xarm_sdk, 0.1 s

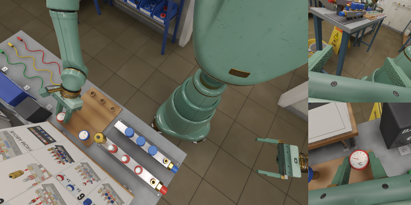R 391 -589 40, 62 -28 -73, -42 -91 -1, 38. L 327 215 54, 7 -97 -21, -99 -8 6, 110. Base. Camera 485 -210 673, -38 -5 -92, -26 96 6
right.set_servo_cartesian([390.6, -588.8, 40.4, -179.5, -43.2, -25.2])
right.set_gripper_position(292)
left.set_servo_cartesian([326.5, 214.5, 54.2, 164.0, -77.1, -69.7])
left.set_gripper_position(850)
base.move(0.0, 0.0, 0.0)

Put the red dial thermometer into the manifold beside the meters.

right.set_servo_cartesian([390.8, -588.8, 48.0, -179.5, -43.2, -25.2])
right.set_gripper_position(0)
left.set_servo_cartesian([326.4, 214.6, 54.2, 164.1, -77.1, -69.8])
